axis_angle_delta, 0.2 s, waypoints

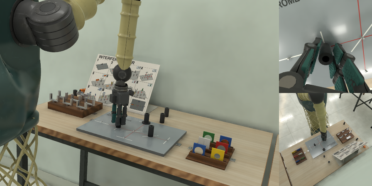R 546 -294 40, 0 0 -100, -69 -72 0, 28. Base. Camera -799 -733 590, 93 24 -28, 27 -96 9

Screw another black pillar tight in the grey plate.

position: 0.0 0.1 0.0; rotation: 0.00 0.00 -1.00 16.5; gripper: 0.0
base: 0.0 0.0 0.0
